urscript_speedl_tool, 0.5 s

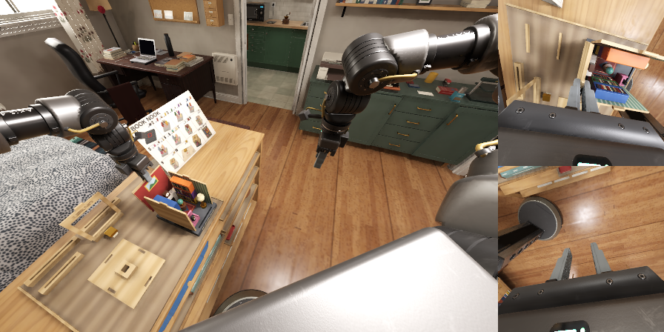R 225 398 385, 0 100 0, 38 0 93, 37. L -377 499 389, 2 100 5, 93 0 -37, 5. Base. Head -18 48. Camera 719, 0 74 67, 100 0 0

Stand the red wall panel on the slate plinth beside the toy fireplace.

speedl(in_tool([0.000, 0.000, 0.000, 0.00, 0.00, 0.00]), a=5) # right
rq_move(170) # right
speedl(in_tool([0.007, 0.022, 0.012, 0.00, 0.01, 0.00]), a=5) # left
rq_move(254) # left
set_base([0.000, 0.000, 0.000])
set_head([0.00, 0.00])
